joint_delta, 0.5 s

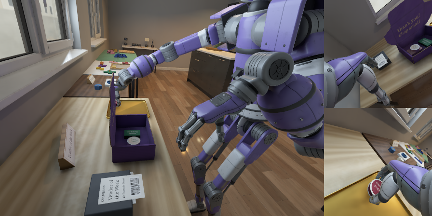R joints 77 33 -92 44 41 -56 97, 591 -395 25, 0 0 -100, 50 -87 0, 52, tips 15 9 125, 21 75 126, 4 77 125, -13 74 122. L joints 5 27 20 144 33 -97 11, 338 290 221, 0 0 -100, -100 0 0, 96, tips 15 12 123, 21 -106 124, 4 -106 125, -13 -107 122. Torso joints 497. Camera 535 592 461, -23 -87 -43, -97 21 10

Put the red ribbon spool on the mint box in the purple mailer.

R506514501529497485507482t501517499i499493499m500496500r500497500
